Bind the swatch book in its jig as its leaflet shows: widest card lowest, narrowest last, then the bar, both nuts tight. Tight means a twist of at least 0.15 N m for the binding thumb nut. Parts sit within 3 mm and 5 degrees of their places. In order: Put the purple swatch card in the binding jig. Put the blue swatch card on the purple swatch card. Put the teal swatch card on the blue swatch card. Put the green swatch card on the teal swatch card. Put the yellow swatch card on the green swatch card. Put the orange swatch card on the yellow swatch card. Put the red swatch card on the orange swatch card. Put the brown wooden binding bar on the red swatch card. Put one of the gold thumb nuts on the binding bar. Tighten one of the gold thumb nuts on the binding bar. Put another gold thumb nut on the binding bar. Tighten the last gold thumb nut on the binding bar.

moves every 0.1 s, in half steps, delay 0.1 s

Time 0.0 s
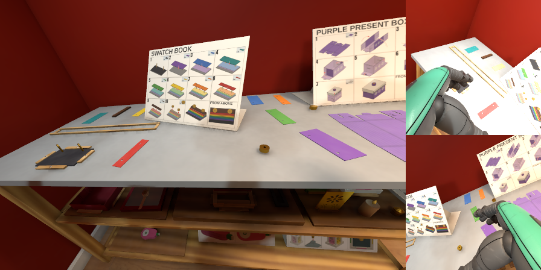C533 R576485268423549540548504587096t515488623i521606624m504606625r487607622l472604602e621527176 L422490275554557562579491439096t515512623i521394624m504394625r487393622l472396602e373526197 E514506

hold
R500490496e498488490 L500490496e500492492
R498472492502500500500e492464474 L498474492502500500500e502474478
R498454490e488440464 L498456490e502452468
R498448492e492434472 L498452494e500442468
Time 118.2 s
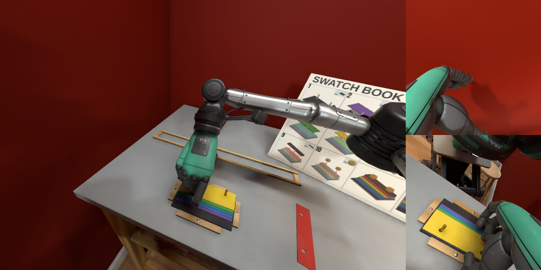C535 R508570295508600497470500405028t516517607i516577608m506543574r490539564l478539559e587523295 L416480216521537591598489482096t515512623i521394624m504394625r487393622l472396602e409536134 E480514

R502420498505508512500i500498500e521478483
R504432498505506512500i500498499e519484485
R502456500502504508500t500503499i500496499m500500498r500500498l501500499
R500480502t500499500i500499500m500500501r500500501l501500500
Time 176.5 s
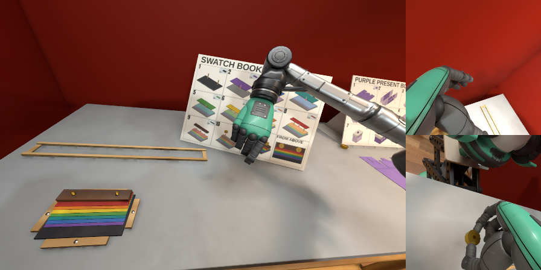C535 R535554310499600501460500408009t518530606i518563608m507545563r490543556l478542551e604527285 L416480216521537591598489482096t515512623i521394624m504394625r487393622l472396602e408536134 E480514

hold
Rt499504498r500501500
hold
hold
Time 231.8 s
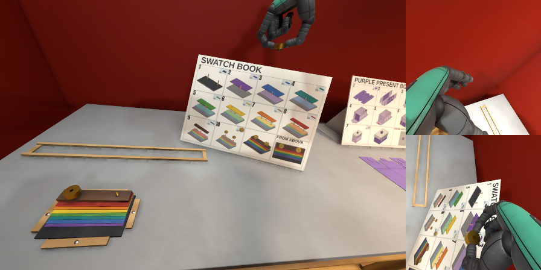C535 R543499344517598497410517541009t517530606i518563608m507545562r490543556l478542551e589506288 L416480216521537591598489482096t515512623i521394624m504394625r487393622l472396602e409536135 E480514

R413558448493430512500
R417562448495430510500
R417564446495430510500
R417566446494430508500
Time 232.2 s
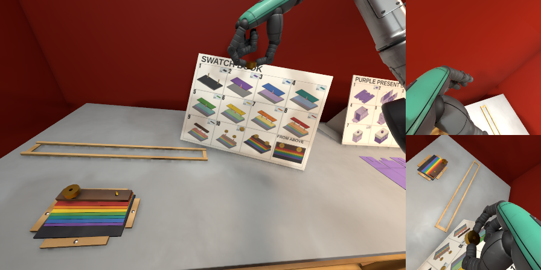C535 R525510332511599501401511490009t517530606i518563608m507545562r490543556l478542551e588512292 L416479215521537591598489482096t515512623i521394624m504394625r487393622l472396602e409535135 E480514

R417568446494430506500e469532524
R419570446496430506500e463528524
R419570446496430506500
R417572446494432504500
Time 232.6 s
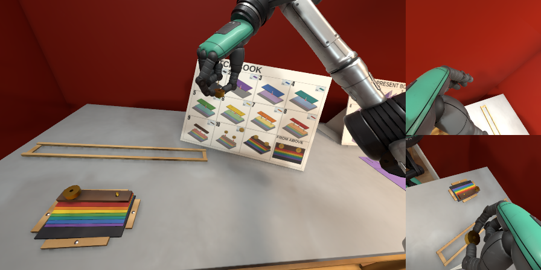C535 R508525320506600503419506442009t517530606i518563608m507545562r490543556l478542551e581520297 L416480216521537591598489482096t515512623i521394624m504394625r487393622l472396602e409536135 E480514

R417570446494432502500
R417570446496432502500e419526524
R417568444496432502500e413524519
R417568444496432502500e405524513
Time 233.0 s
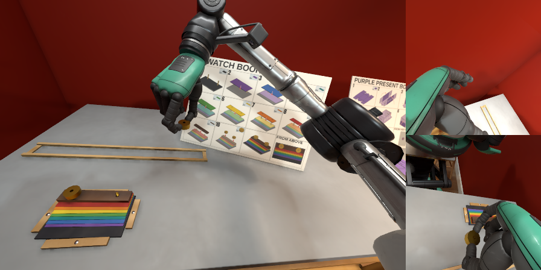C535 R491540308502600502457503410009t517530606i518563608m507545562r490543556l478542551e566526302 L416480216521537591598489482096t515512623i521394624m504394625r487393622l472396602e409536135 E480514

R417568446496434502500e404508505
R421564450498440502500e410500499
R429556454500446502500e415488492
R442548461500454502500e431480488
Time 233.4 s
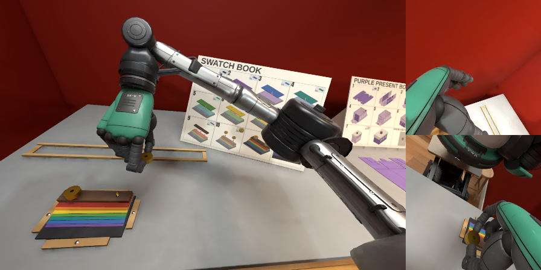C535 R474554296501600500504500400009t517530606i518563608m507545562r490543556l478542551e546529303 L416480216521537591598489482096t515512623i521394624m504394625r487393622l472396602e409536135 E480514

R454536470500464502500e443482487
R471524479500476502500e461496490
R483514489500486502500e476502495
R492504494
